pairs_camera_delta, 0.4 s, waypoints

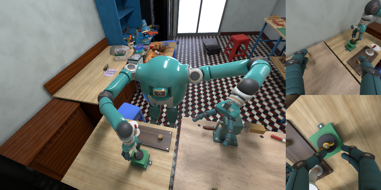R -52 325 732, 12 72 68, -75 51 -41, 35, tips 0 -25 145, 12 27 146, -12 28 146. L 290 153 562, -60 79 12, -55 -52 65, 126, tips 0 75 146, 12 -74 147, -12 -74 147. Base. Camera 830, -12 -72 -68

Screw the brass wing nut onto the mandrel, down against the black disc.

R: position x=+23 y=+18 z=-23 rotation rx=-0.9 ry=-4.3 rz=-5.0 grip=+6 thumb thumb_x=+0 thumb_y=-5 thumb_z=+1 index index_x=+0 index_y=+1 index_z=+0 middle middle_x=+0 middle_y=+0 middle_z=+0 | L: position x=+1 y=-1 z=+0 thumb thumb_x=+0 thumb_y=+0 thumb_z=+0 | base forward=+0 left=+0 turn_left=+0.0
